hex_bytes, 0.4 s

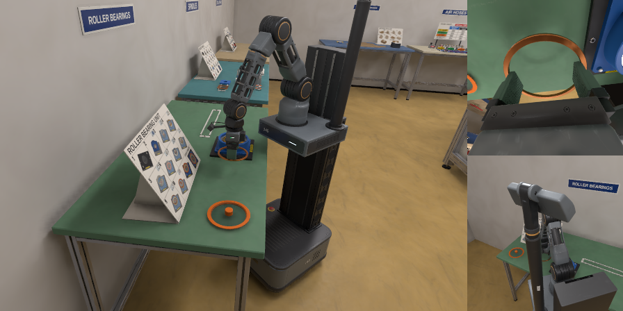R 25 588 1097, 0 100 0, 12 0 99, 90. Base. Camera 677, 2 49 87, 100 -5 0

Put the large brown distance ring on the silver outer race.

86FC7A7F480080080003A800800800
